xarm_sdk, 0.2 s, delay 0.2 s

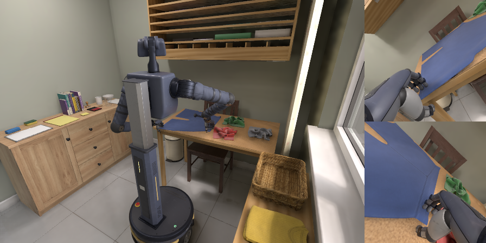R 564 -141 58, 5 1 -100, 99 12 5, 42, tips 15 18 124, 21 75 125, 4 75 125, -12 76 122, -27 78 109. L 389 274 47, 42 5 -91, -90 -11 -42, 44, tips 15 -17 124, 21 -76 125, 4 -77 125, -12 -77 122, -27 -79 109. Base. Camera -842 -794 788, 77 51 -39, 54 -84 -3
right.set_servo_cartesian([563.6, -140.5, 57.6, 177.1, 0.0, 97.1])
right.set_gripper_position(369)
right.move_thumb(15.2, 18.3, 124.2)
right.move_index(21.0, 75.0, 125.5)
right.move_middle(4.1, 74.9, 125.2)
right.move_ring(-12.4, 75.8, 121.8)
right.move_little(-27.5, 77.8, 109.2)
left.set_servo_cartesian([389.0, 274.0, 46.7, -155.0, 0.1, -83.0])
left.set_gripper_position(392)
left.move_thumb(15.2, -17.3, 124.2)
left.move_index(20.9, -76.5, 125.1)
left.move_middle(4.1, -76.6, 125.0)
left.move_ring(-12.4, -77.3, 121.7)
left.move_little(-27.5, -79.4, 109.2)
base.move(0.0, 0.0, 0.0)

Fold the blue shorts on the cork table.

right.set_servo_cartesian([563.4, -140.6, 54.9, 177.1, 0.1, 97.1])
right.set_gripper_position(323)
right.move_thumb(15.3, 22.3, 124.1)
right.move_index(21.0, 71.0, 125.4)
right.move_middle(4.1, 70.8, 125.1)
right.move_ring(-12.4, 71.8, 121.8)
right.move_little(-27.5, 73.8, 109.2)
left.set_servo_cartesian([389.1, 274.0, 44.6, -155.0, 0.0, -83.0])
left.set_gripper_position(347)
left.move_thumb(15.2, -21.3, 124.2)
left.move_index(20.9, -72.5, 125.1)
left.move_middle(4.1, -72.6, 125.0)
left.move_ring(-12.4, -73.3, 121.7)
left.move_little(-27.5, -75.4, 109.2)
base.move(0.1, 0.0, 0.0)
